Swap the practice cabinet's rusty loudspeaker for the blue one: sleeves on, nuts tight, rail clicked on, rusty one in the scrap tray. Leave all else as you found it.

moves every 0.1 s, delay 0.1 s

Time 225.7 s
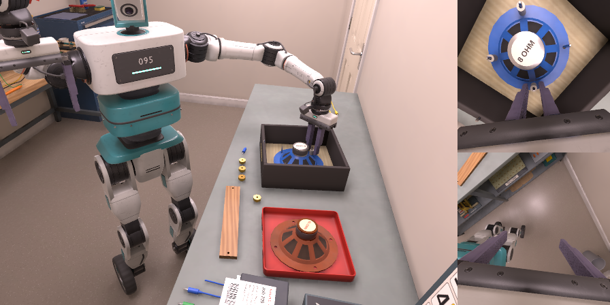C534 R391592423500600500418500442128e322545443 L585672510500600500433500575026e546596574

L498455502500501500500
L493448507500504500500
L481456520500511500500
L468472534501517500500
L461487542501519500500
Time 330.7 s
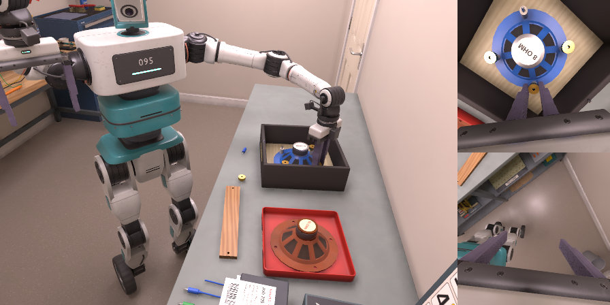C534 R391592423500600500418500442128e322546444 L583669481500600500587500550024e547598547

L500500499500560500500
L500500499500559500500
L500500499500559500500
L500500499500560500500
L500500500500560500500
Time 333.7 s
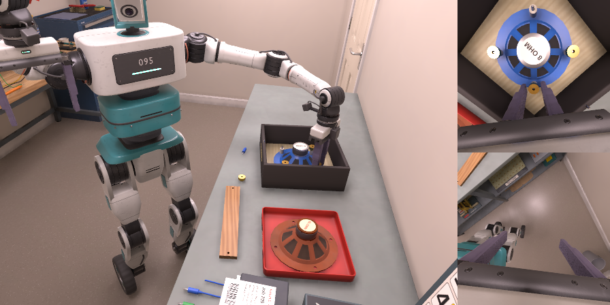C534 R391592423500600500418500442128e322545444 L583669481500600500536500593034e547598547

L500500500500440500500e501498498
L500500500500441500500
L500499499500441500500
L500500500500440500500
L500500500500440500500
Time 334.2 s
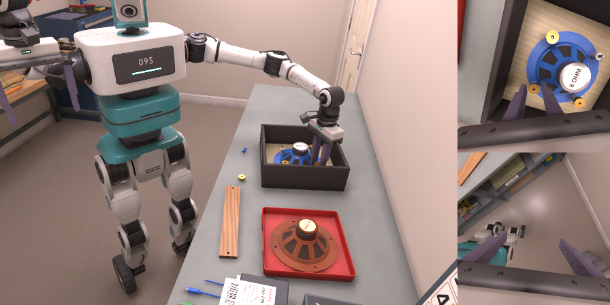C534 R391592423500600500418500442128e322545443 L583669481500600500440500580034e547598547

L500501501500442500500
L500500500500448500500
L500500500500457501479
L500500500500472501500
L499500500500486500500
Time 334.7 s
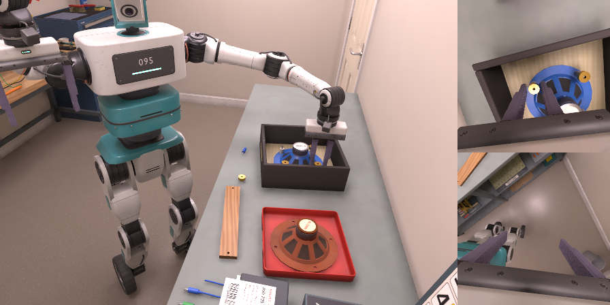C534 R391592423500600500418500442128e322545443 L583669481500600500400500505033e547599547

hold
L500500500
hold
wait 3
L500500500500523500500
L500500500500545500500
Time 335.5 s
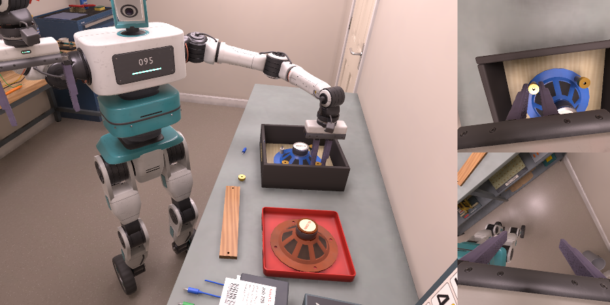C534 R391592423500600500418500442128e322545443 L583669481500600500400500507024e547599547

L500500500500554500500
L500500500500552500500
L500500500500539500500
L500500500500526500500
L500500500500520500500
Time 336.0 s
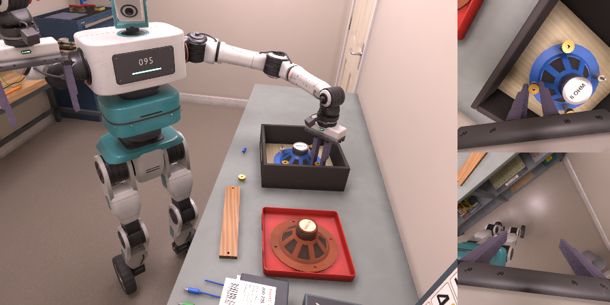C534 R391592423500600500418500442128e322545443 L583669481500600500440500580024e547599547

L500500500500518500500
L500500500500518500500
L500500500500518500500
L500500500500518500500
L500500500500517500500
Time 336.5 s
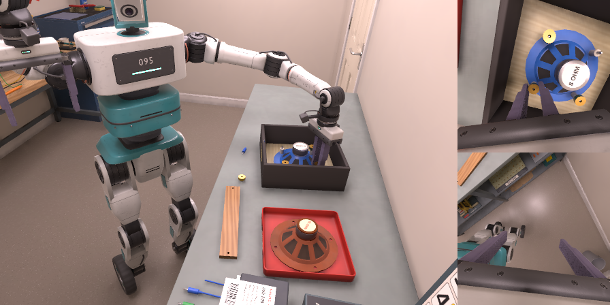C534 R391592423500600500418500442128e322545443 L583669481500600500471500596024e547599547

L500500500500517500500
L500500500500518500500
L500500500500518500500
L500500500500518500500
L500500500500518500500
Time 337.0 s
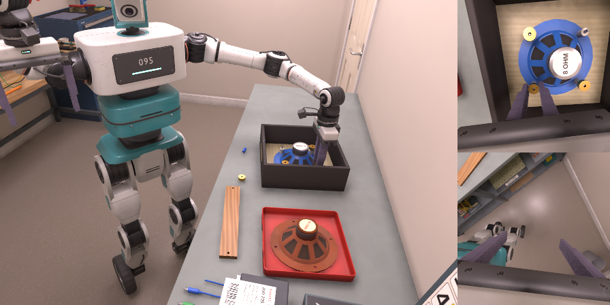C534 R391592423500600500418500442128e322545443 L583669481500600500504500600024e547598547

L500500500500518500500
L500500500500518500500
L500500500500518500500
L500500500500518500500
L500500500500520500500
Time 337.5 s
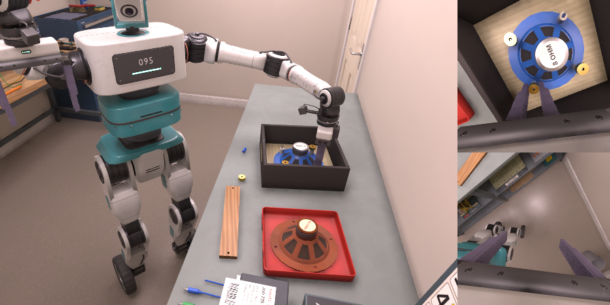C534 R391592423500600500418500442128e322545443 L583669481500600500538500592024e547598547

L500500500500533500500
L500500500500547500500
L500500500500553500500
L500500499500552500500
L500500499500539500500
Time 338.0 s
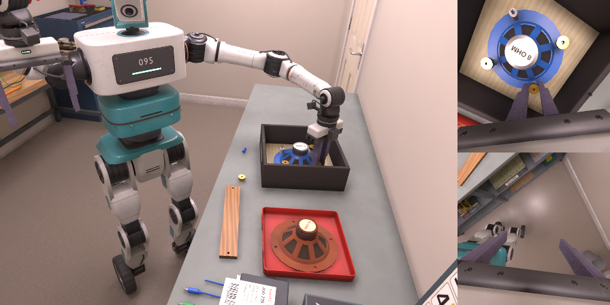C534 R391592423500600500418500442128e322545443 L583669481500600500591500541024e547598547

L500500499500526500500
L500500500500520500500
L500500500500518500500e500496502
L500500500500518500500
L500500499500518500500
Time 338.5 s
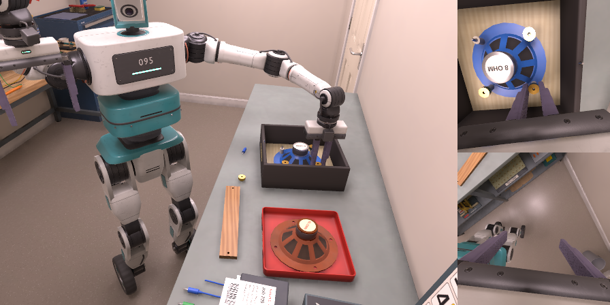C534 R391592423500600500418500442128e322545443 L583669481500600500600500491024e547597547

L500500499500518500500
L500500499500518500500
L500500500500518500500
L500500500500518500500
L500500500500518500500
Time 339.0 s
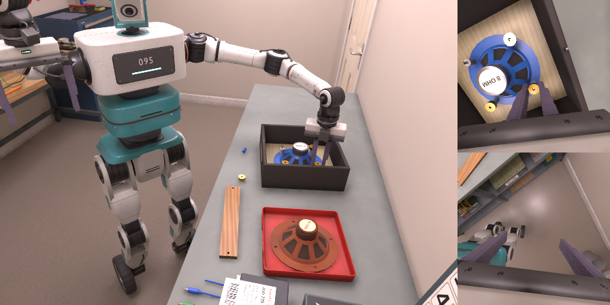C534 R391592423500600500418500442128e322545443 L583669481500600500591500458024e547597547

L500500499500520500500
L500500499500533500500
L500500499500544500500
L500500500500538500500
L500500500500488500500
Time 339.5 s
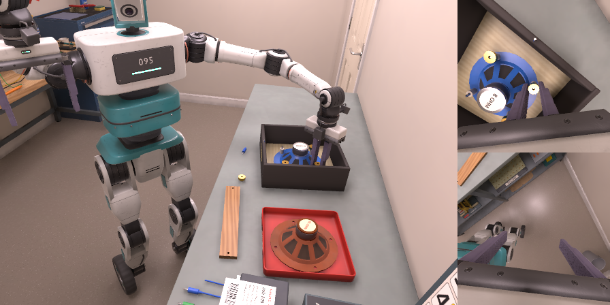C534 R391592423500600500418500442128e322545443 L583669481500600500556500417024e547597547

hold
hold
hold
hold
L500500500500511500500
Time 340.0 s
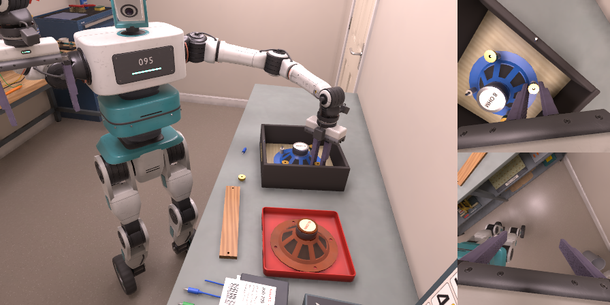C534 R391592423500600500418500442128e322545443 L583669481500600500569500428024e547597547

L500500500500523500500
L500500500500528500500
L501500500500527500510
L500500500500519500500
L500500500500510500500
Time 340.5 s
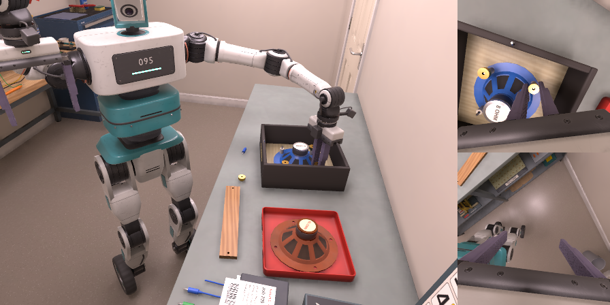C534 R391592423500600500418500442128e322545443 L583669481500600500535500406024e547597547

L500500500500505500500
hold
hold
hold
hold
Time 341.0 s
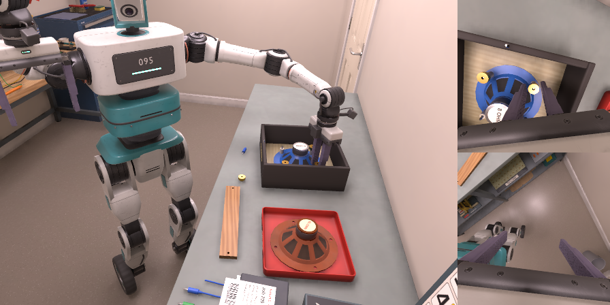C534 R391592423500600500418500442128e322545443 L583669481500600500531500405034e547597547

hold
L500487500
L499472500500499500500
L494458499499493500500
L486453498500485500500
L469463497500473500500
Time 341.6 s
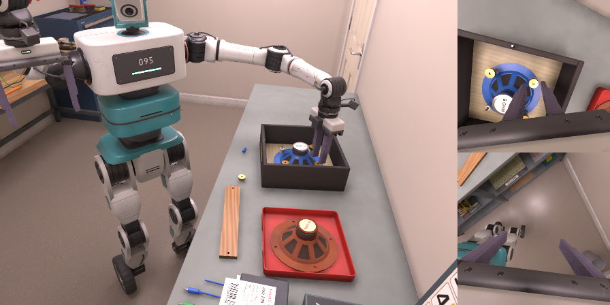C534 R391592423500600500418500442128e322545443 L580653481500600500541500409034e548591549

L452479495500463501500
L443492495500458501500
L440498494500457501500
L440501494500457501500
L440502493500457501500e500499494
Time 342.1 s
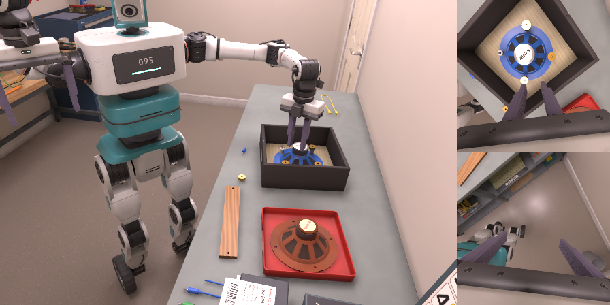C534 R391592423500600500418500442128e322545443 L554647478501600499589499455034e548591552

L439502493500457501500e499500488
L440502494500456501500e498503483
L442509494500456502500
L448520495500457502500
L465535496500461501500
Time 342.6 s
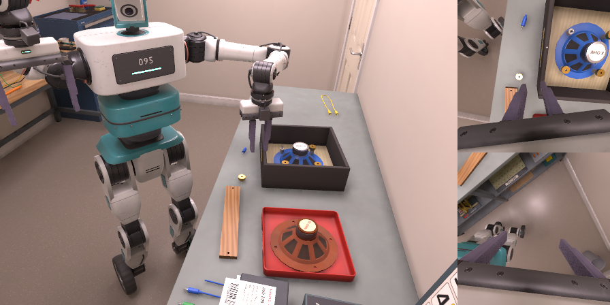C534 R391593423500600500418500442128e322545443 L522650474501600500594499534034e547593543

L483547498500468501500
L494543500500479501500
L499530500500490500500
L500515500
hold
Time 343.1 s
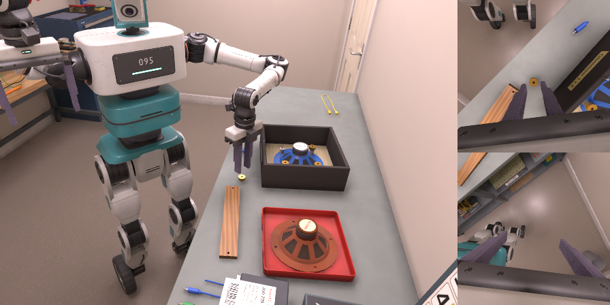C534 R391592423500600500418500442128e322545443 L515670473501600501572499569034e546602542

hold
hold
hold
L500508499
L501516500
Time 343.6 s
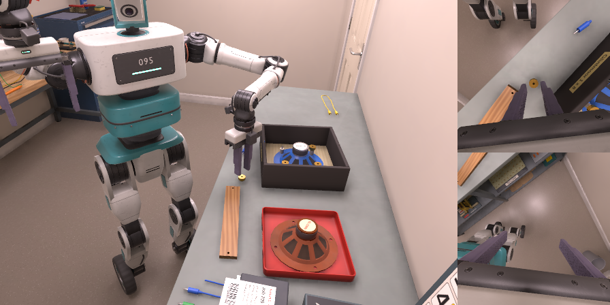C534 R391592423500600500418500442128e322545443 L515671473501600500572499569034e546602542

L501518500
L500514500
L500510500
L500506500499500500500
L500504500
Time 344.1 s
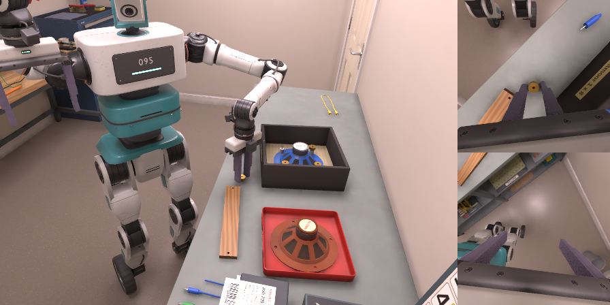C534 R391592423500600500418500442128e322545443 L516678473500600500573500569034e545605542

hold
L500501500
L500501500500500500479
hold
hold
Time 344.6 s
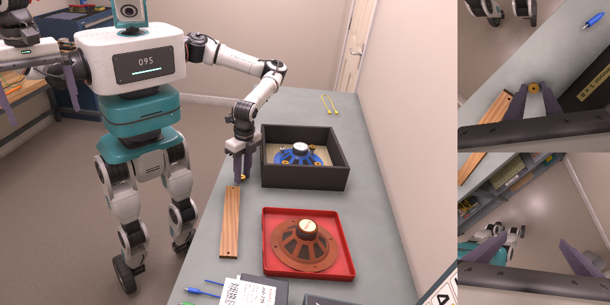C534 R391592423500600500418500442128e322545443 L515679473500600500573500569034e545605542

hold
hold
hold
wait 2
L500486500
L500469500500498500500
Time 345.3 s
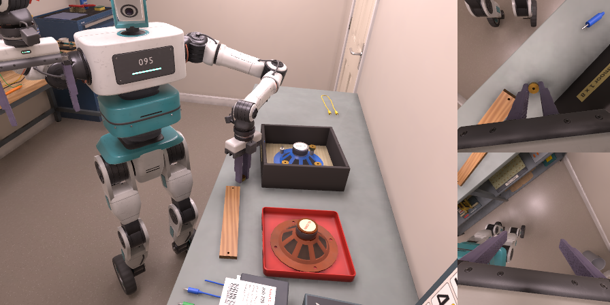C534 R391592423500600500418500442128e322545443 L515677473500600500573500569024e545605543

L500453500500487501500e504479499
L502444502501474501500
L513445511501461500500
L525455523501453500500
L536474534500450500500
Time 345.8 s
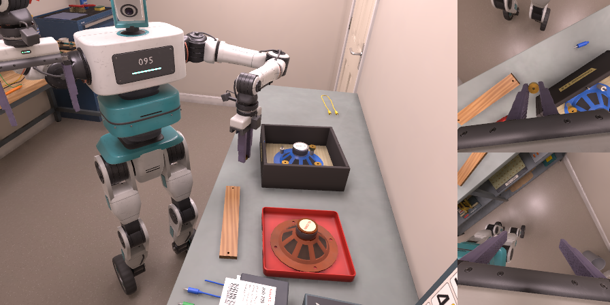C534 R391593423500600500418500442128e322545443 L519652477500600500535500594024e548594548

L543491541500449500500
L546499544500449500500
L547501544501449500500
L547504543501449500500
L544509540500451500500
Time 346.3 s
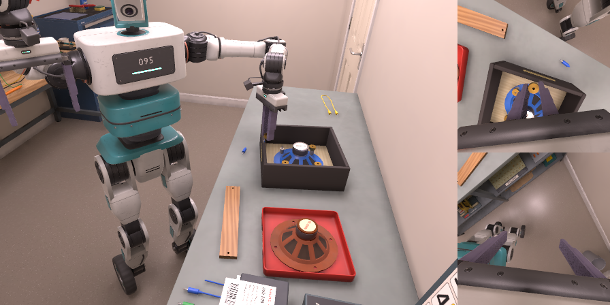C534 R391592423500600500418500442128e322545443 L545648502500600500435500576024e546590577

L534524531500457500500
L522537520501465500500
L511536509501479499500
L503525503500492499500
L500512500
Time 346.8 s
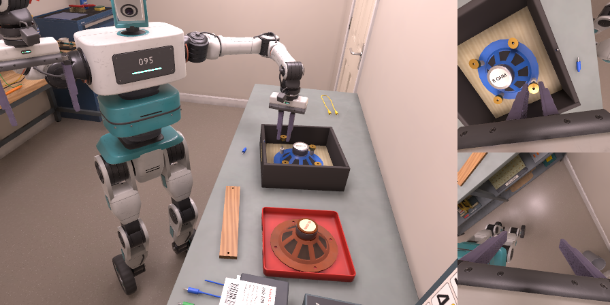C534 R391592423500600500418500442128e322545443 L556663512500600500405500532024e542591586

hold
L499500500500500500500
hold
hold
L500500500
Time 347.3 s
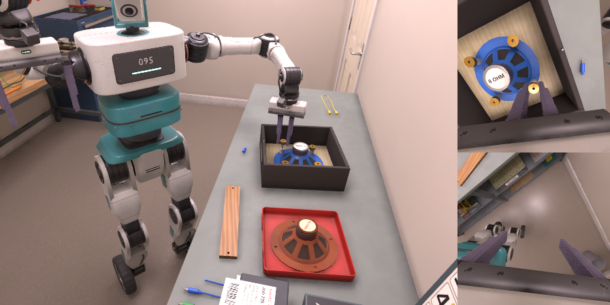C534 R391592423500600500418500442128e322545443 L556664512500600500405500532024e542591586

L500501500500502500500
L500503500500503500500
L500504500500502500500
L500505500500501500500
L500506500
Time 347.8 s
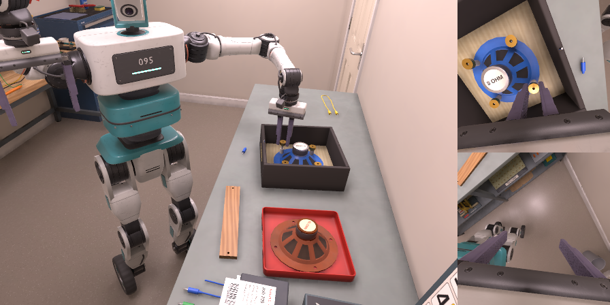C534 R391592423500600500418500442128e322545443 L556666512500600500406500535024e542592586

L500506500
L500505500
L500504500
L500502499
L500501499
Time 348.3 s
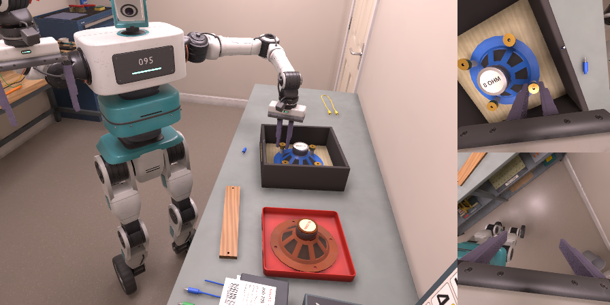C534 R391592423500600500418500442128e322545443 L556668512500600500406500535024e542592585

hold
hold
L500501499500512500500
L500501499500526500500
L500501499500541500500
L500501499500553500500e501497499
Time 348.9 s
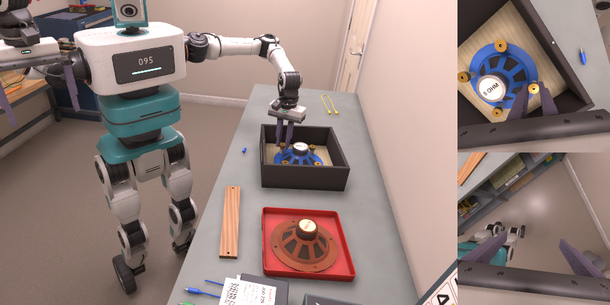C534 R391592423500600500418500442128e322545443 L556668512500600500424500565024e542592585

L500501499500559500500
L500501499500560500500
L500501499500559500500
L500501500500560500500
L500501500500560500500
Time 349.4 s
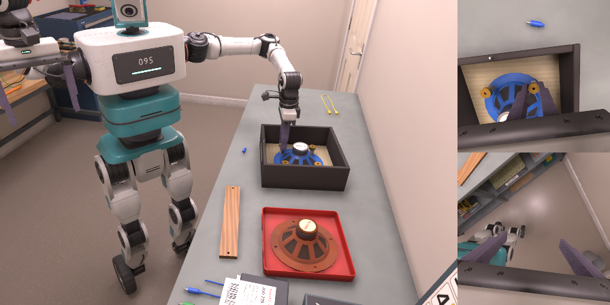C534 R391592423500600500418500442128e322545443 L556668512500600500525500597024e543592585

L500501500500559500500
L500501500500559500500
L500501500500560500500
L500501500500560500500
L500501500500560500500
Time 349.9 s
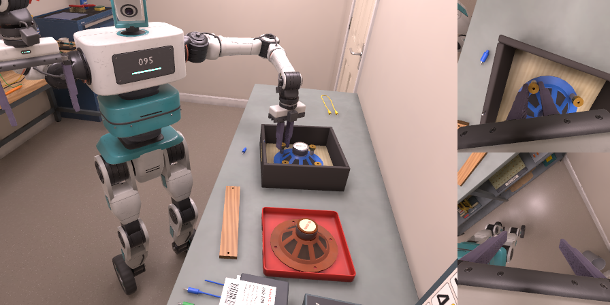C534 R391592423500600500418500442128e322545443 L556668512500600500598500520024e543592585

L500501501500560500500e500497502
L500501501500559500500
L501501501500559500500
L501501500500560500500
L501501500500560500500
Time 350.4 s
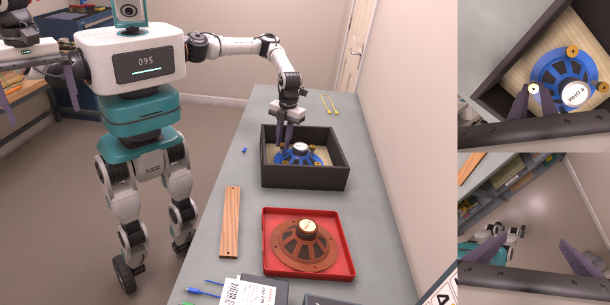C534 R391592423500600500418500442128e322545443 L555668512500600500560500420024e543592585

L501501500500559500500
L501501500500559500500
L501501500500560500500
L501501500500560500500e501496500
L501501500500557500500
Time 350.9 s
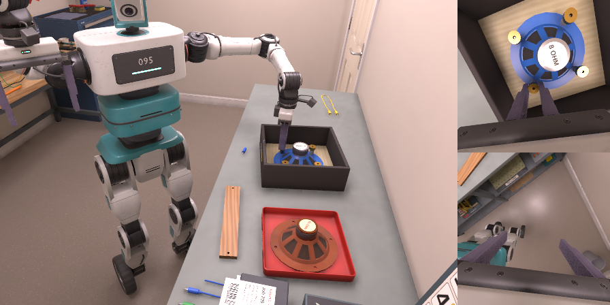C534 R391592423500600500418500442128e322545443 L555668512500600500454500411024e543591585

L501501499500546500500
L501501499500532500510
hold
L501501499500497500500
L501501500500472500500
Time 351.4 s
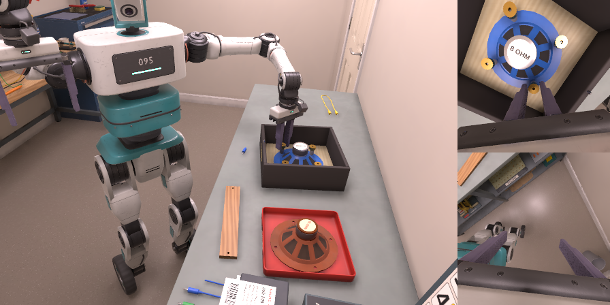C534 R391592423500600500418500442128e322545443 L556669512500600500420500441034e543591585

L500500500500451500500
L499499500500442500500
L500500500500441500500
L500500500500440500500
L500500500500440500500
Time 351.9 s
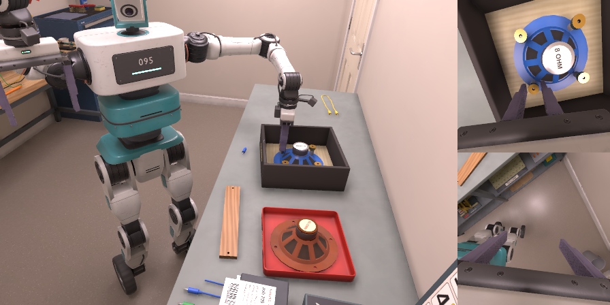C534 R391592423500600500418500442128e322545443 L556669512500600500510500400034e543592585

L500500500500441500500
L500500500500441500500
L500500500500440500500
L500500500500440500500e501497499
L500500499499441500500
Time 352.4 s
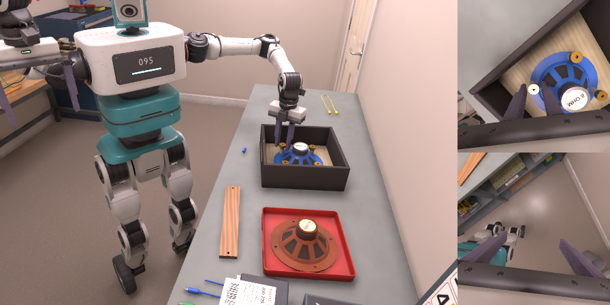C534 R391592423500600500418500442128e322545443 L556669512500600500594501465034e543592585

L500500499499441500500
L500500501500440500500
L501500500500440500500
L500500500500441500500
L500500500500441500500
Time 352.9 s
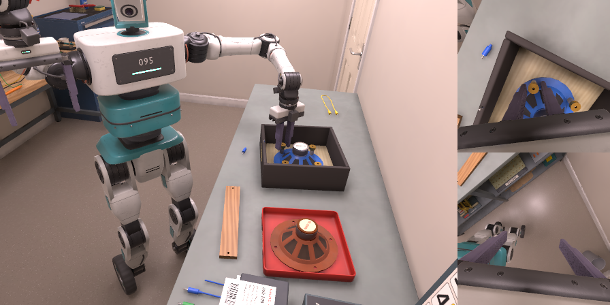C534 R391592423500600500418500442128e322545443 L556669512500600500572500569034e542592585

L500500500500440500500
L500500500500440500500
L500500500500441500500
L500500500500441500500
L500500500500440500500e501497499
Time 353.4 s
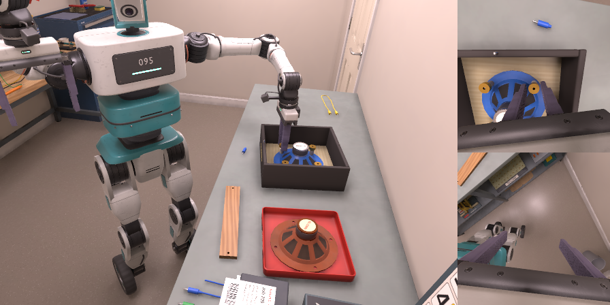C534 R391592423500600500418500442128e322545443 L556669512500600500459500591034e542592585

L500500500500441500500
L500500500500448500500
L499501501500457501479
L500500500500472500500
L501499500500486500500
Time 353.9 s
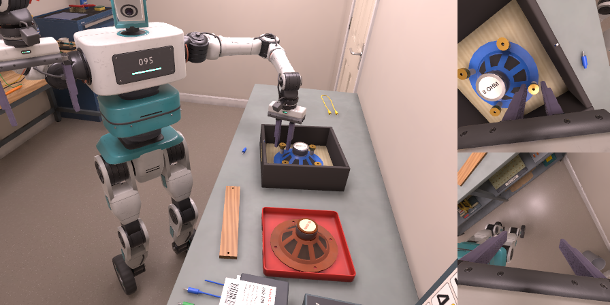C534 R391592423500600500418500442128e322545443 L556669512500600500408500539031e543592585

L500500500
hold
hold
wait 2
L500500500500512500500
L500500500500525500500
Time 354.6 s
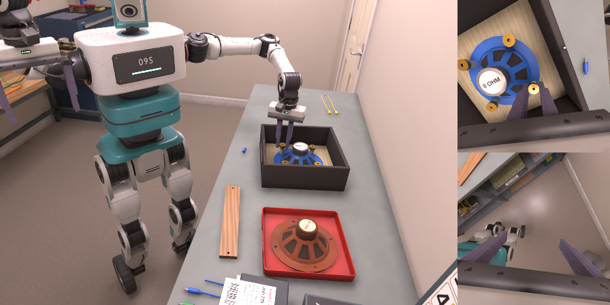C534 R391592423500600500418500442128e322545443 L556669512500600500407500537024e543592585

L500500500500540500500
L500500500500553500500
L500500500500559500500
L500500500500559500500
L500500500500559500500
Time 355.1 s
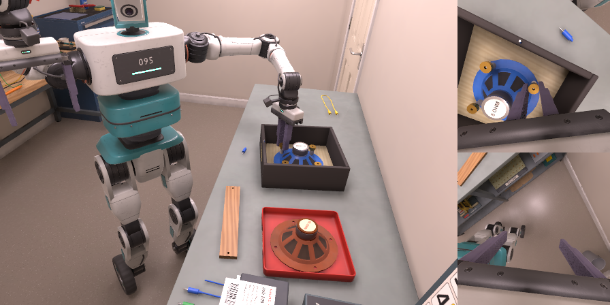C534 R391592423500600500418500442128e322545443 L556669512500600500470500595024e542592585

L500500500500560500500
L500500500500560500500e501496499
L500500500500560500500
L500500500500560500500
L500500500500559500500
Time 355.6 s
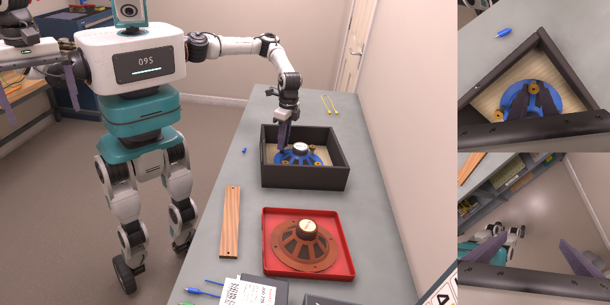C534 R391592423500600500418500442128e322545443 L556669512500600500573500569024e543591585

L500500500500559500500
L500500500500560500500
L500500500500560500500
L500500500500560500500
L500500500500559500500
